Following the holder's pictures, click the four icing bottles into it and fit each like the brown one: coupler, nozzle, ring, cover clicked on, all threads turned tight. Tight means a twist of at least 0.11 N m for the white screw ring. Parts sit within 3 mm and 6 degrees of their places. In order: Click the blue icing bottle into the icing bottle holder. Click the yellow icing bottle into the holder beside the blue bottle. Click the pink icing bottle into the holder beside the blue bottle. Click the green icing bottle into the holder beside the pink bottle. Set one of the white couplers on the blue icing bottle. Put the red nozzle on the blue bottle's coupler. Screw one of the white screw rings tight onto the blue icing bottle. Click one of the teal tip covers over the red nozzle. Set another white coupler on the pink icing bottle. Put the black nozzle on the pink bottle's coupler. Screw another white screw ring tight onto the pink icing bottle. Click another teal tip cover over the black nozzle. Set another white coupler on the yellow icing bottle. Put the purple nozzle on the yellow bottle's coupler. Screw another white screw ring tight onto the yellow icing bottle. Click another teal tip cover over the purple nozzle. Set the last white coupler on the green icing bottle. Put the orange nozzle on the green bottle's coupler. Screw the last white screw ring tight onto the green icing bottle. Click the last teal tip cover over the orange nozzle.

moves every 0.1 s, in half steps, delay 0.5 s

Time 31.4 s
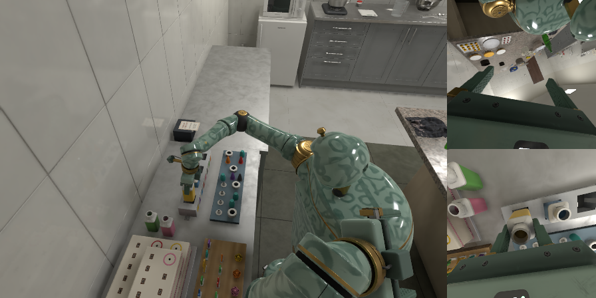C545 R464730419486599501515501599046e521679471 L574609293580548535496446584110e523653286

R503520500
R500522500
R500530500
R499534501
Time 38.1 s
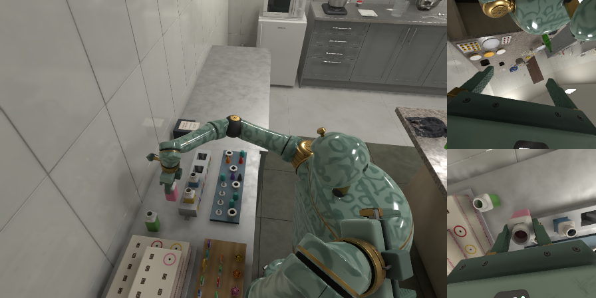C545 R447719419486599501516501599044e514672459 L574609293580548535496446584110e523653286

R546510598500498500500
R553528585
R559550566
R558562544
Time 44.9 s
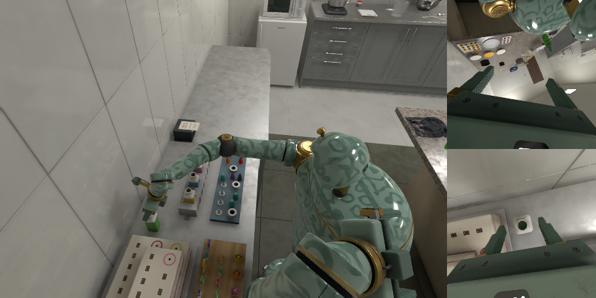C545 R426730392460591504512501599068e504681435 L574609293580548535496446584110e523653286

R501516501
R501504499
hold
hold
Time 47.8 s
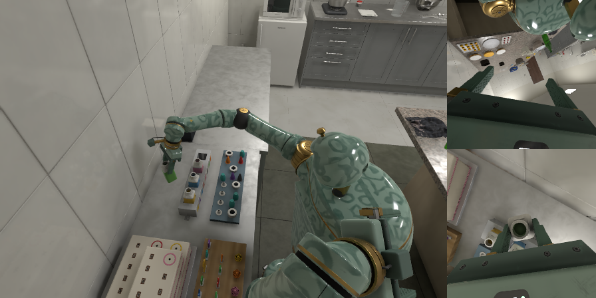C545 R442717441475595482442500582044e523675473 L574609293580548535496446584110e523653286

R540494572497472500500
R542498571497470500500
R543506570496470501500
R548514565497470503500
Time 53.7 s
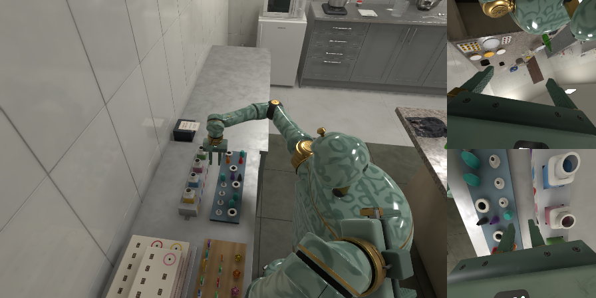C545 R493735458497599485400498507029e560682496 L574609293580548535496446584110e523653286

hold
R500498500500500500500
hold
R500512500
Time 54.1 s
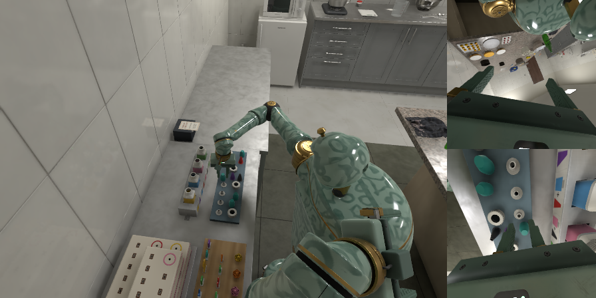C545 R502744446499600499400499502029e555682495 L574609293580548535496446584110e523653286

R500534500
R500548500
R500546500
R500536500
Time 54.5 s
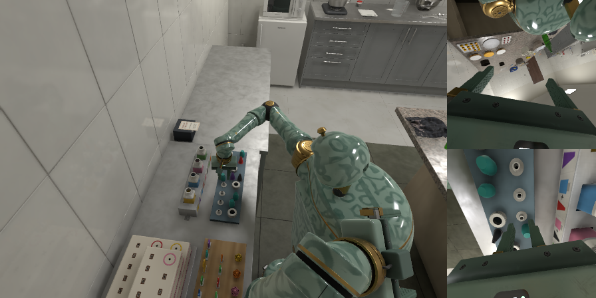C545 R502744446499600500400499502029e555682495 L574609293580548535496446584110e523653286

R503520500
R503506500
hold
hold
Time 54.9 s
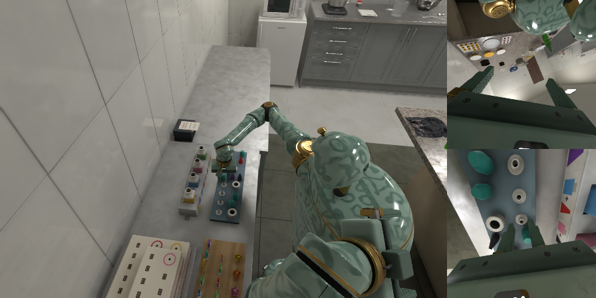C545 R502752446500600500400500502029e554684494 L574609293580548535496446584110e523653286

R500500500500500500480
hold
hold
hold
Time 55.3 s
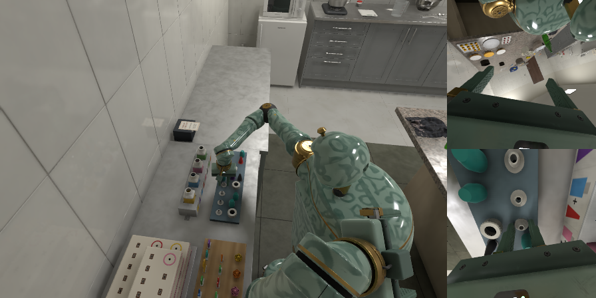C545 R502755446499600500400499502029e553684494 L574609293580548535496446584110e523653286

R501488499
R501468499
R490444496
R472422488
R453414481
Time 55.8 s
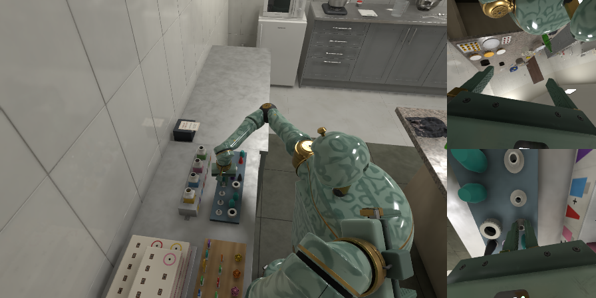C545 R502755446499600500400499502014e553684494 L574609293580548535496446584110e523653286

R439418475
R429428474e434470464
R420436475e435462460
R412448482e435468454
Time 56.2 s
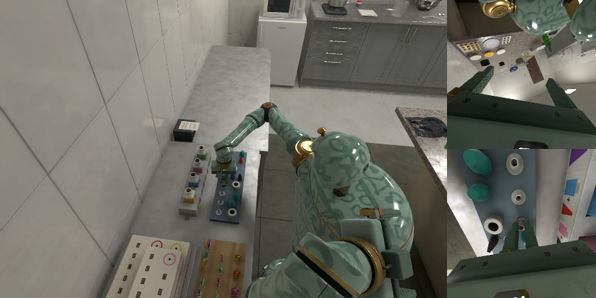C545 R501747445499600499400499502014e552682494 L574609293580548535496446584110e523653286

R408462492
R424484505
R449504517
R476512518
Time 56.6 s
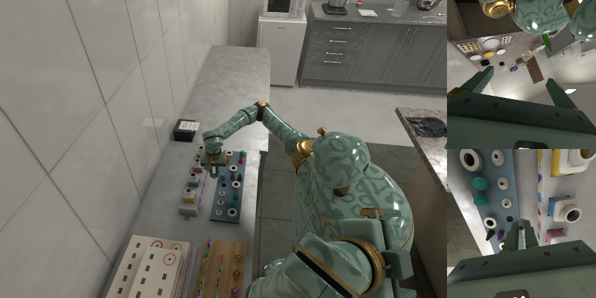C545 R489732441500600499400500502014e543678489 L574609293580548535496446584110e523653286

hold
R500502503
hold
hold
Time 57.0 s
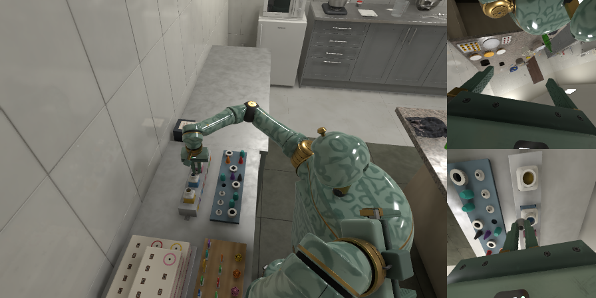C545 R469724439500600499400500501014e529673479 L574609293581548535496446584110e523653286

hold
R501506501
R503512500
R503518500
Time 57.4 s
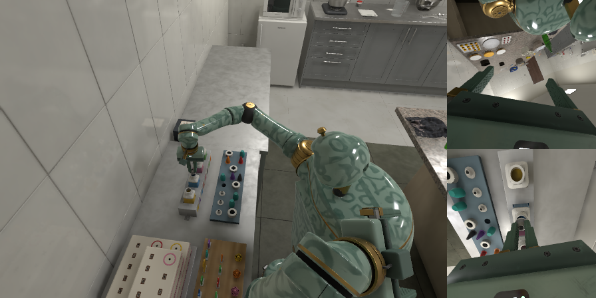C545 R467725441499600499400499501014e529673479 L574609293580548535496446584110e523653286

R500518500
R500514500
R501510499
hold
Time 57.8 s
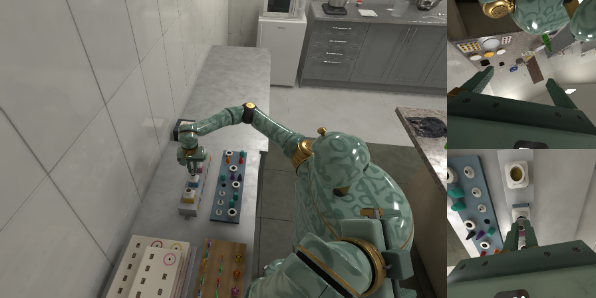C545 R467727441500600499400500502014e529674479 L574609293580548535496446584110e523653286

hold
hold
R501500501500500500512
hold
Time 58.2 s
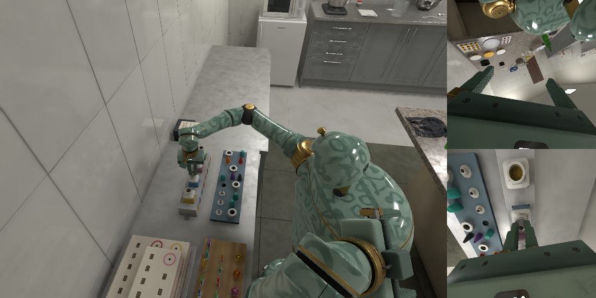C545 R467730441500600499400500502014e529675479 L574609293580548535496446584110e523653286

hold
hold
R500496500
R500480500
R506464503500500500515
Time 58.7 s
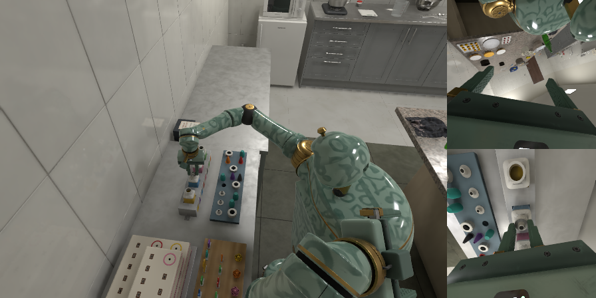C545 R467730441500600499400500502026e529675479 L574609293580548535496446584110e523653286

R530458519500498500500
R555466539
R572486553500496500500
R577508559
R579520557500496497500
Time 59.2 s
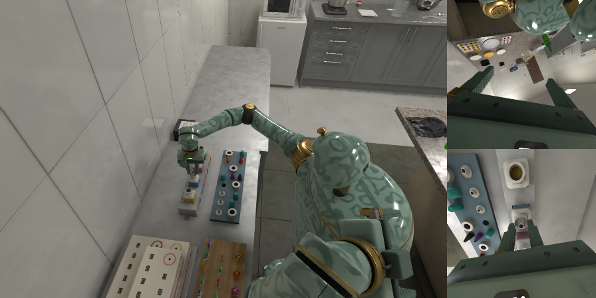C545 R468726441499600499400500502031e529674479 L574609293580548535496446584110e523653286

R579524557500494497500
R579528557
R577530556500496500500
R576532554500494500500
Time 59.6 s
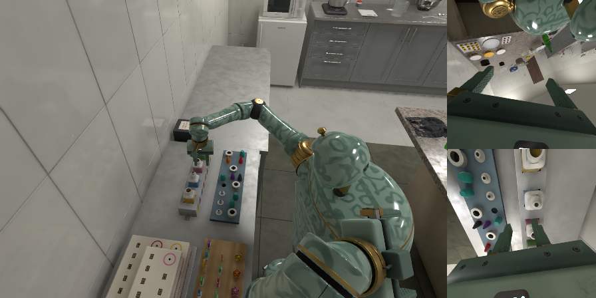C545 R481723451499600499400499499041e543674489 L574609293580548535496446584110e523653286

R576534554
R576534554500496497500
R573536554500496497500e589528502
R572538553501496499500e585526498
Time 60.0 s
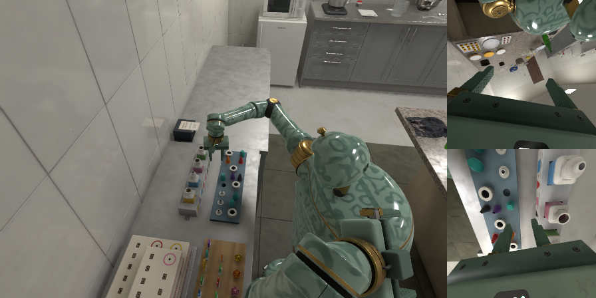C545 R496728462499600499400499496041e557679495 L574609293580548535496446584110e523653286

R565538549500496500500e582522495
R551530537500496500500e559514492
R532522521501496499500
R515512510
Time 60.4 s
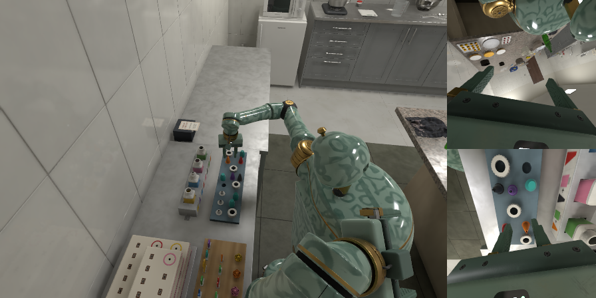C545 R512736474499600499400499492041e577684499 L574609293580548535496446584110e523653286

hold
hold
hold
R500522500
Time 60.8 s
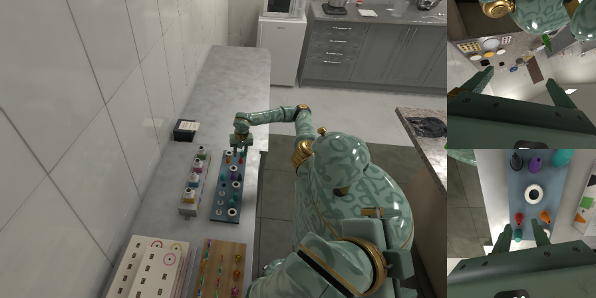C545 R525744483499600499401499489041e595689498 L575609293580548535496446584110e523653286

R499546499
R500550500
R500542500e500512500 Le500498500
R501526499
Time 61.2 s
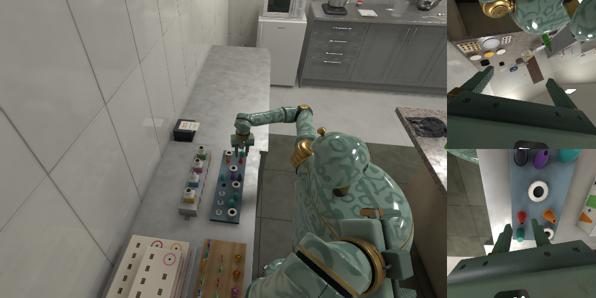C545 R525744484500600500401500489041e596689498 L574609293580548535496446584110e523653286

R500512500
hold
hold
R501500499499500501476
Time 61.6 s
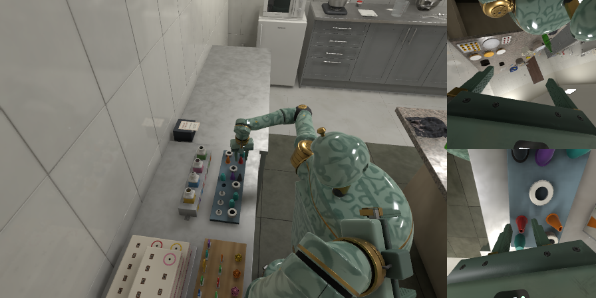C545 R525754484500600500401500489041e595691498 L574609293580548535496446584110e523653286

hold
hold
hold
R500496500
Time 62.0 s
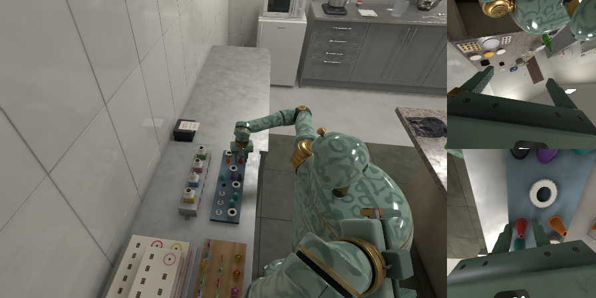C545 R525756484500600500401500489041e595691498 L574609293580548535496446584110e523653286

R499480499
R493462493500498500500
R475444480
R455434466501496499500
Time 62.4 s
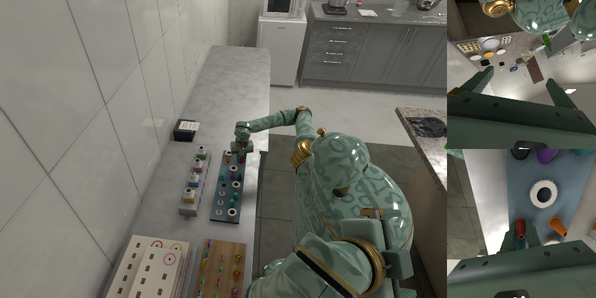C545 R525756484499600499401499489020e595691498 L574609293580548535496446584110e523653286

R440438456
R434444450500496500500
R431450447499494501500
R428454447
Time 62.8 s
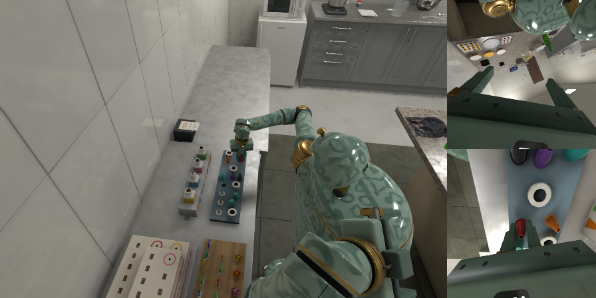C545 R522748482499600499401499488020e593690498 L575609293580548535496446584110e523653286

R427458446500496500500
R427462446500496500500
R427466443500496500500e414466475
R424468443500494503500e415462468
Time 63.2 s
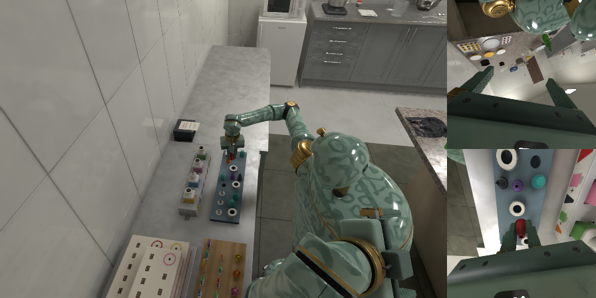C545 R509736471500600500401499484020e575685499 L574609293580548535496446584110e523653286

R424470443
R424476443499496501500
R424484443499496501500
R430494446500496500500
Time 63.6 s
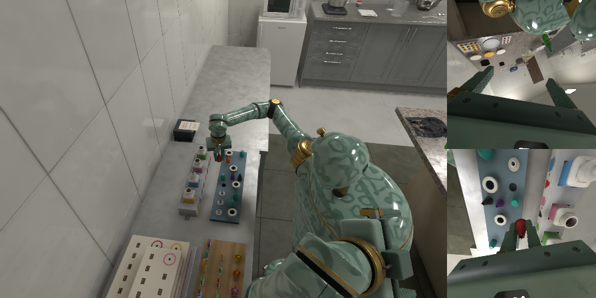C545 R493728460501600499402500481020e555678495 L574609293580548535496446584110e523653286

R447504460501496501500
R468510476500496503500
R485510490
hold
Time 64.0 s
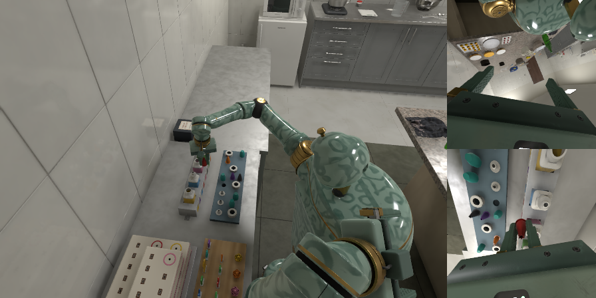C545 R478723449500600499402500478020e541673488 L574609293580548535496446584110e523653286

hold
hold
hold
hold
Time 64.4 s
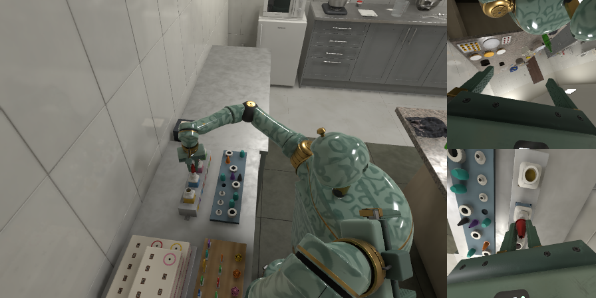C545 R467724441500600499403499476020e529672478 L574609293580548535496446584110e523653286

R501500501
hold
R501498501
R501498501
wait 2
R500506500
R500514500
R501520501
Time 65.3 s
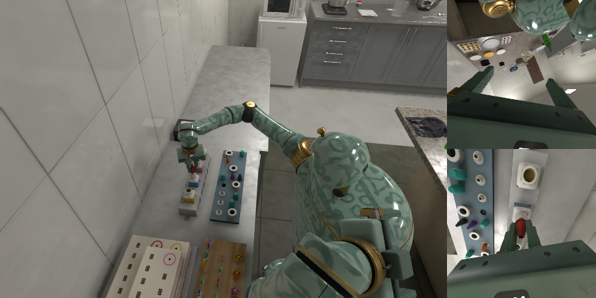C545 R467724441499600499403499476020e529672479 L574609293580548535496446584110e523653286

R503520500
R503516500
R500510500
R500504500
hold
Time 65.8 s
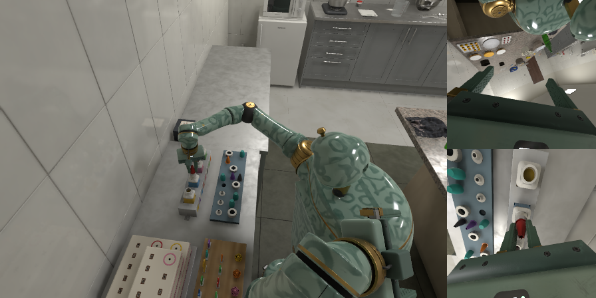C545 R467726441500600499403499476020e529673479 L574609293580548535496446584110e523653286

hold
R503498500500500500516
hold
hold
